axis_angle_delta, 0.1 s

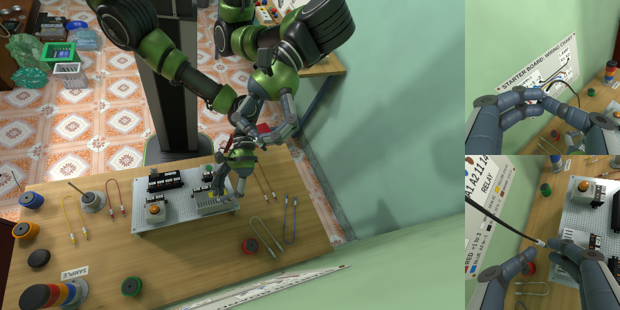R 528 188 221, 54 -39 -75, -82 -46 -35, 16, tips 0 -17 145, 12 16 146, -12 16 146. L 540 224 502, 88 -25 -39, -42 -79 -44, 0, tips 0 8 130, 12 -8 132, -12 -5 130. Base. Camera 733 119 801, -49 16 -86, 9 99 13

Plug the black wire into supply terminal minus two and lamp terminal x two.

right position: 0.5 -0.5 0.1; rotation: -0.53 -0.50 -0.69 0.7; gripper: 1.6; thumb: 0.0 0.0 0.0; index: 0.0 0.0 0.0; middle: 0.0 0.0 0.0
left position: 0.0 0.0 0.0; rotation: 0.99 0.16 0.05 0.1; gripper: 0.0; thumb: 0.0 -0.2 -0.1; index: 0.0 0.3 -0.2; middle: 0.0 0.0 -0.1
base: 0.0 0.0 0.0
